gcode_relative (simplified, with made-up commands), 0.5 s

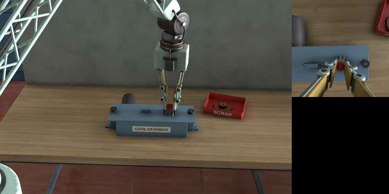R 551 -568 121, 0 -1 -100, -16 -99 1, 24. Base. Camera -731 -521 884, 87 3 -50, 4 -100 1

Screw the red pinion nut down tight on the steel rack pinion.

G91 G1 X-0.4 Y-0.2 Z-0.2 A0.0 B0.0 C-23.8 S38.9
